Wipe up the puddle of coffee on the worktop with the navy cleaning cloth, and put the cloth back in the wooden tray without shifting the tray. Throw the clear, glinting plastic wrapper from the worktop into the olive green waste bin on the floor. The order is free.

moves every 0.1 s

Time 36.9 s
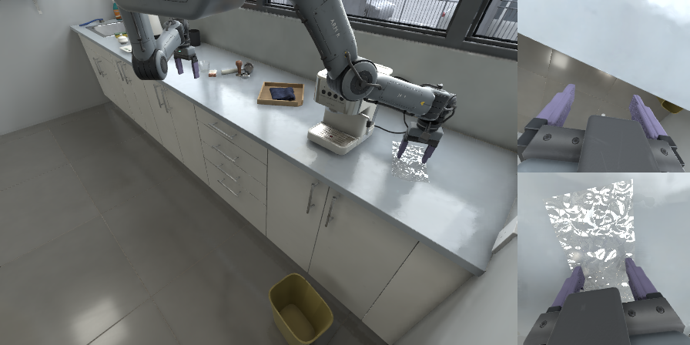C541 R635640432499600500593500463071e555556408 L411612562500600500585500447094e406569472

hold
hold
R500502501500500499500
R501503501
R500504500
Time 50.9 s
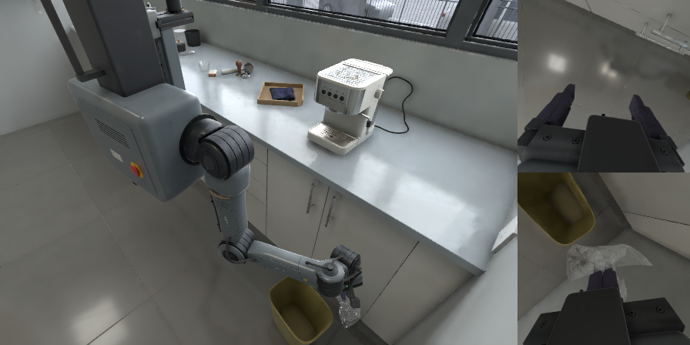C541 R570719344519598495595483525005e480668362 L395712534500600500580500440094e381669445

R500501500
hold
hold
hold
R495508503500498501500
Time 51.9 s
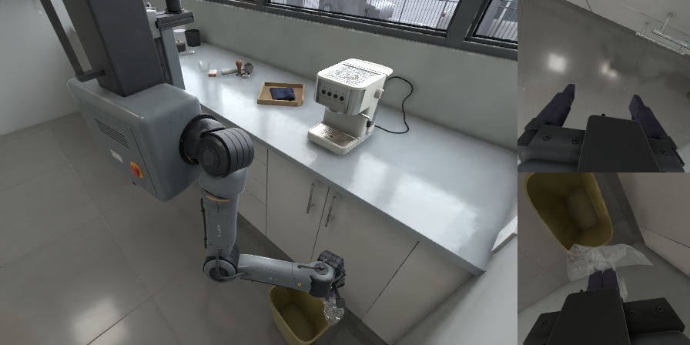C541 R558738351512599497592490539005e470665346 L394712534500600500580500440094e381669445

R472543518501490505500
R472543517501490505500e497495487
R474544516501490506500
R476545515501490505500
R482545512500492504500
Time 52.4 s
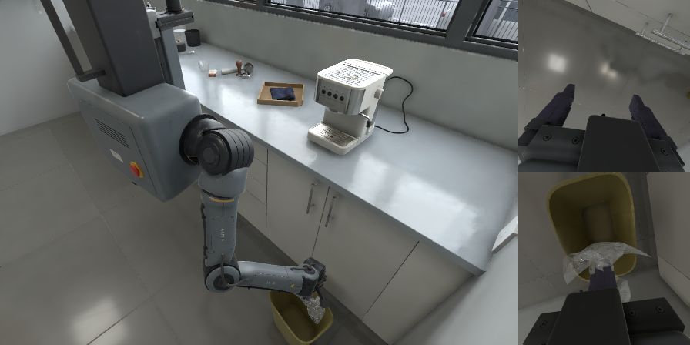C541 R544762360502600500584499555002e471662338 L394712534500600500580500440094e381669445

R486544508500495502500
R492543506
R494543503e519506514
R498542502500500500500
R499541501
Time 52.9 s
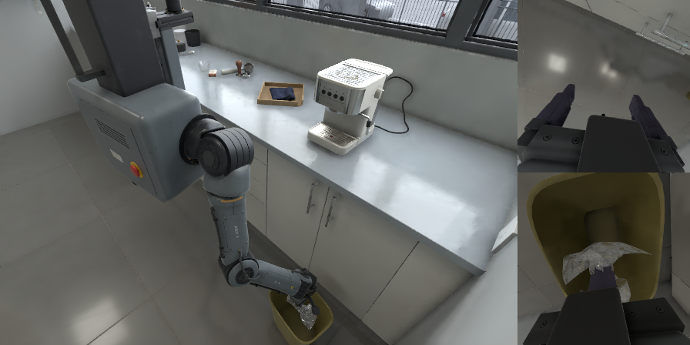C541 R540787362500600500582500557002e482665343 L394712534500600500580500440094e381669445

R501533500
R500523500500500500540
R500511499500500500540
R499503499500500500540
R499500499500500500540
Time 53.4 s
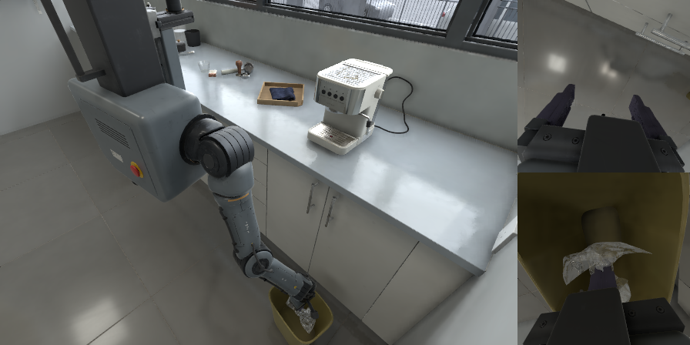C541 R541795362500600500582500557003e492665350 L395712534500600500580500440094e381669445

R499500500500500500540
R500500501500500500540
R500500501500500500540
R500500500500500500527
hold
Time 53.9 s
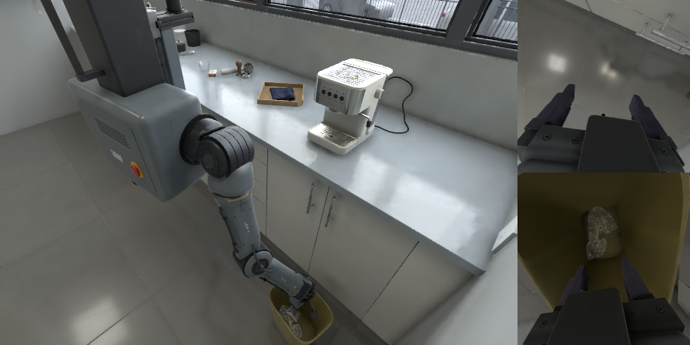C541 R540795362500600500582500557064e492665350 L395712534500600500580500440094e381669445

hold
R500499500
R500491500
R500482500
R499471499
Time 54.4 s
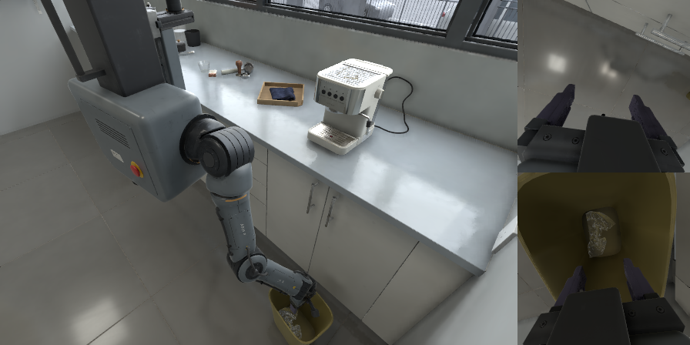C541 R541789362500600500582500557065e488665347 L395712534500600500580500440094e381669445

R499461499e469496480
R500455500e468495483
R500454501e472496487
R501456501e476497492
R501459500e480498498
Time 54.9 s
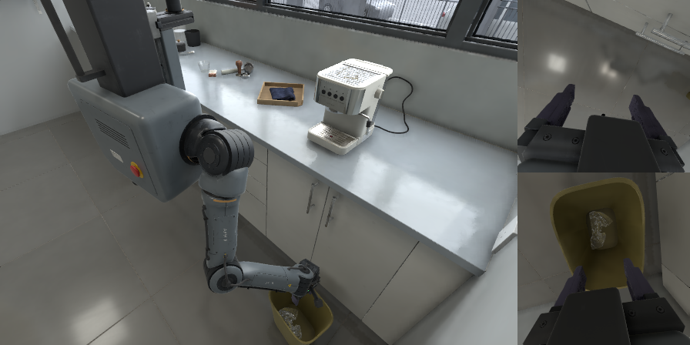C541 R541765362501600500582499557065e472663338 L395712534500600500580500440094e381669445

R500469499
R499480500
R500490500
hold
hold
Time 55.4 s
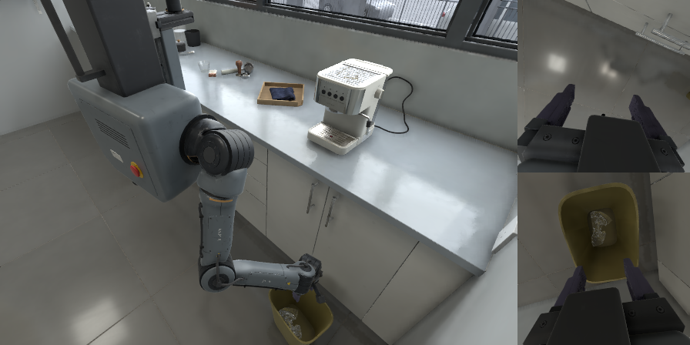C541 R541757362500600500582499557065e467662339 L395712534500600500580500440094e381669445

hold
hold
hold
R500500501
hold
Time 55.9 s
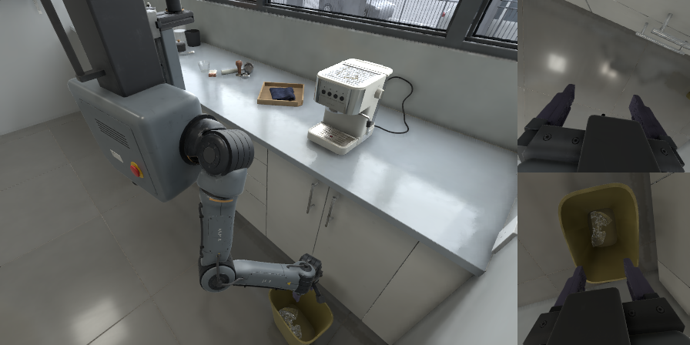C541 R541757362500600500582500557065e467662339 L395712534500600500580500440094e381669445

hold
hold
hold
hold
hold
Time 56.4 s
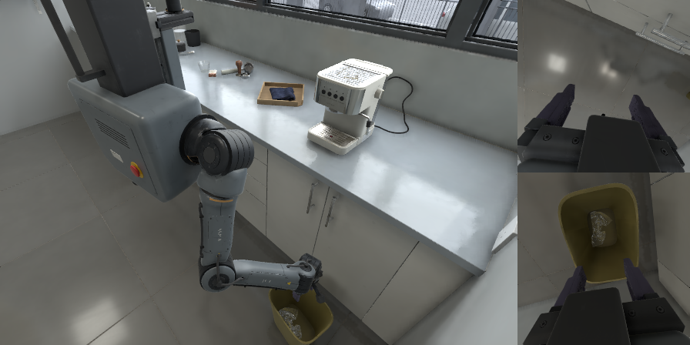C541 R541757362500600500582500557065e467662339 L395712534500600500580500440094e381669445

hold
hold
hold
hold
hold
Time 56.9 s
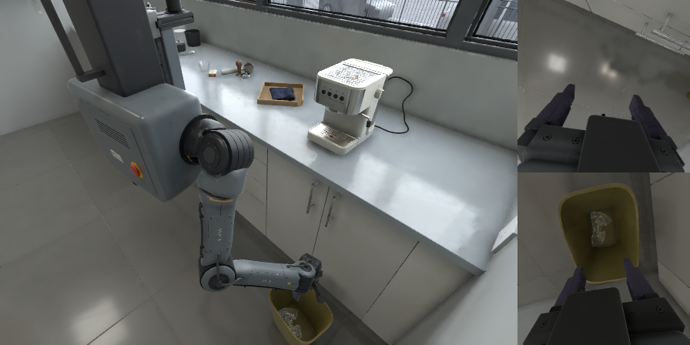C541 R541757362500600500582500557065e467662339 L395712534500600500580500440094e381669445

hold
hold
hold
hold
hold
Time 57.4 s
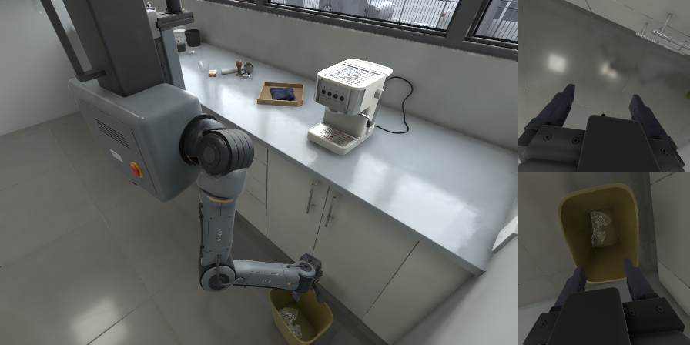C541 R541757362500600500582500557065e467662339 L395712534500600500580500440094e381669445

done
